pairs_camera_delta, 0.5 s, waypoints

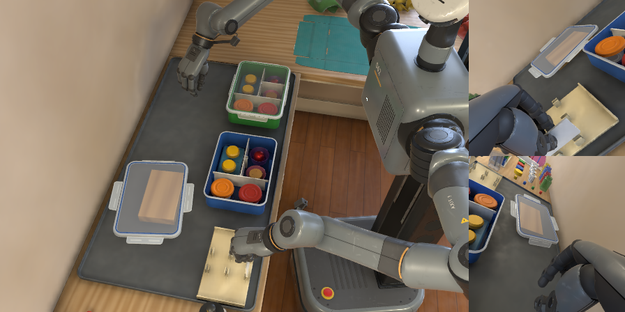R -116 -203 1425, 0 62 78, -61 62 -50, 4, tips 17 32 124, 25 60 125, 6 44 75, -13 40 67. L 35 239 1140, -1 63 78, 98 18 -13, 0, tips 17 -39 123, 24 -54 125, 6 -53 125, -13 -41 58. Camera 1126, 0 -63 -78

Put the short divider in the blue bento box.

R: position x=+0 y=+0 z=+0 grip=-1 thumb thumb_x=+0 thumb_y=+0 thumb_z=+0 index index_x=+0 index_y=+0 index_z=+0 middle middle_x=+0 middle_y=+0 middle_z=+0 ring ring_x=+0 ring_y=+0 ring_z=+0 | L: position x=+10 y=-89 z=+13 rotation rx=-0.4 ry=+14.4 rz=+17.4 thumb thumb_x=+1 thumb_y=-13 thumb_z=-5 index index_x=-1 index_y=+8 index_z=-3 middle middle_x=+0 middle_y=+6 middle_z=-3 ring ring_x=+0 ring_y=+0 ring_z=+0
